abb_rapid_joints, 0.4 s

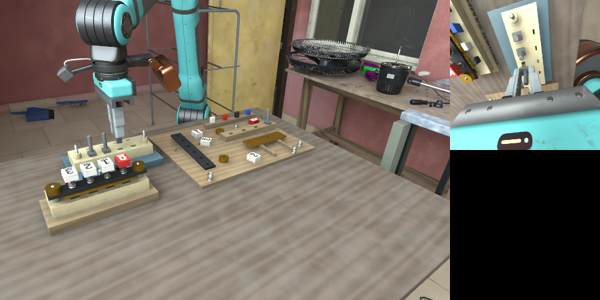R joints 59 11 94 0 75 -135, 419 -606 90, 0 0 -100, -97 26 0, 16. Camera 1017 -971 402, -55 69 -47, 77 64 5
MoveAbsJ [59.4,11.2,93.7,0.0,75.0,-134.5], vmax, fine, tool0;
g_MoveTo 16.5;

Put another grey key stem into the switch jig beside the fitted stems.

MoveAbsJ [59.4,11.4,94.6,0.0,73.9,-134.5], vmax, fine, tool0;
g_MoveTo 0.5;
